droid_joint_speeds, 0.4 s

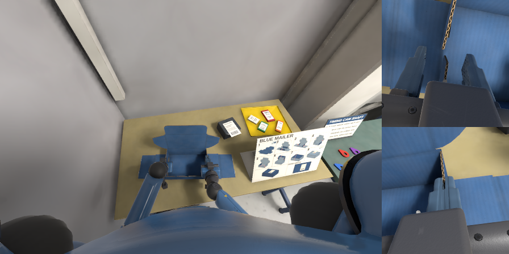R joints -31 -26 97 -69 -32 83, 420 -140 931, 89 -4 -45, -5 -100 0, 2. L joints -23 -16 108 -9 -67 19, 410 105 924, 44 -4 -90, -10 -99 0, 50. Torso joints 845. Base. Head -6 56. Camera 100 -7 1759, 56 -6 -83, -10 -99 0

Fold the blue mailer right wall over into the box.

[0.00, 0.00, 0.00, -0.01, 0.00, 0.01, 1.00, 0.08, 0.22, -0.46, 0.02, 0.24, -0.04, 0.89, 0.000, 0.000, 0.000, 0.000, 0.00, 0.00]
